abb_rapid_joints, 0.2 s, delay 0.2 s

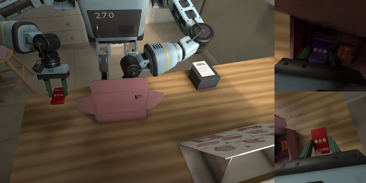R joints 93 63 -83 131 48 -78 71, 465 -261 123, 46 -1 -89, 1 -100 1, 49. L joints 99 20 -95 96 68 -80 80, 478 47 40, 10 0 -100, 2 -100 0, 57. Torso joints 415. Base. Camera 944 2 683, -63 10 -77, 12 99 3
T_ROB_R: MoveAbsJ [93.4,62.6,-82.8,131.0,48.1,-78.0,71.0], vmax, fine, tool0;
T_ROB_R: g_MoveTo 49.0;
T_ROB_L: MoveAbsJ [99.3,19.8,-95.2,96.4,67.7,-80.3,80.4], vmax, fine, tool0;
T_ROB_L: g_MoveTo 57.3;
Set_torso [414.7];
Set_base [0.0,0.0,0.0];

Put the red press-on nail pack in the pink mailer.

T_ROB_R: MoveAbsJ [93.3,51.0,-83.2,129.1,45.8,-85.0,77.7], vmax, fine, tool0;
T_ROB_R: g_MoveTo 43.0;
T_ROB_L: MoveAbsJ [100.3,20.0,-95.6,96.8,68.7,-80.3,80.6], vmax, fine, tool0;
T_ROB_L: g_MoveTo 74.6;
Set_torso [416.4];
Set_base [0.1,-0.1,0.0];
